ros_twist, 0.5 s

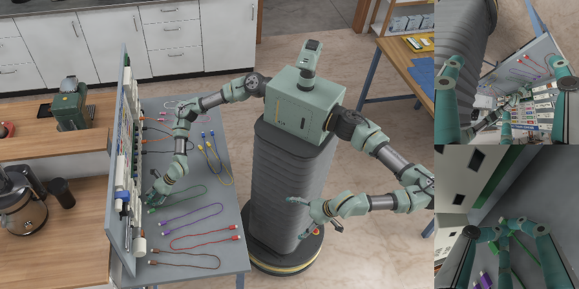R 582 -456 16, 60 -37 -71, -60 37 -71, 5, tips 0 -4 139, 14 2 145, -14 2 144. L 383 231 286, -2 -53 -85, 88 39 -27, 142, tips 0 82 147, 71 -41 147, -71 -41 147. Base. Camera 1120 437 1491, -51 -43 -74, -61 79 -4

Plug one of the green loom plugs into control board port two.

right_twist: {linear: {x: -0.097, y: -0.025, z: 0.122}, angular: {x: -0.11, y: -0.14, z: -0.32}}
right_gripper: {position: 0.017}
right_thumb: {thumb_x: 0.000, thumb_y: -0.002, thumb_z: 0.002}
right_index: {index_x: -0.002, index_y: 0.002, index_z: 0.000}
right_middle: {middle_x: 0.001, middle_y: 0.002, middle_z: 0.000}
left_twist: {linear: {x: -0.001, y: 0.000, z: 0.000}, angular: {x: 0.00, y: 0.00, z: 0.00}}
left_gripper: {position: 0.142}
left_thumb: {thumb_x: 0.000, thumb_y: 0.000, thumb_z: 0.000}
left_index: {index_x: 0.000, index_y: 0.000, index_z: 0.000}
left_middle: {middle_x: 0.000, middle_y: 0.000, middle_z: 0.000}
cmd_vel: {linear: {x: 0.000, y: 0.000}, angular: {z: 0.000}}
